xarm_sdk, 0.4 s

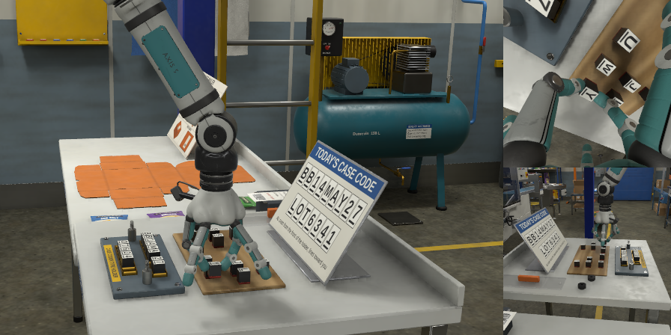R 592 -209 43, 1 1 -100, 91 -41 0, 86, tips 0 -18 146, 111 -36 130, 10 14 147, -69 95 129, -111 -36 130. Base. Camera 178 -1453 563, 35 90 -25, 93 -35 2
arm.set_servo_cartesian([592.2, -208.8, 42.9, 179.8, -0.4, 66.0])
arm.set_gripper_position(462)
arm.move_thumb(0.0, -18.4, 145.6)
arm.move_index(110.9, -36.0, 129.7)
arm.move_middle(9.6, 13.9, 146.6)
arm.move_ring(-69.2, 95.2, 129.4)
arm.move_little(-110.9, -36.0, 129.7)
base.move(0.0, 0.0, 0.0)

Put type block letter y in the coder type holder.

arm.set_servo_cartesian([553.8, -159.7, 64.9, 180.1, 0.3, 66.5])
arm.set_gripper_position(382)
arm.move_thumb(0.0, -13.9, 144.0)
arm.move_index(112.3, -37.0, 129.1)
arm.move_middle(6.9, 6.7, 143.4)
arm.move_ring(-69.1, 94.8, 129.3)
arm.move_little(-112.3, -37.0, 129.1)
